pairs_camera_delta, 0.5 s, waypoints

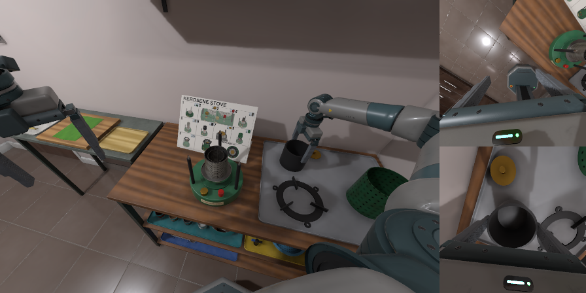R 397 20 827, 0 72 69, 6 69 -72, 125. L -351 44 374, 0 72 70, 84 -38 39, 128. Base. Camera 689, 0 -72 -70

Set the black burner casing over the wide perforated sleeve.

R: position x=-4 y=-9 z=-11 rotation rx=+0.1 ry=+0.0 rz=+0.1 grip=-10 | L: position x=+0 y=+0 z=+0 | base forward=+0 left=+0 turn_left=+0.0
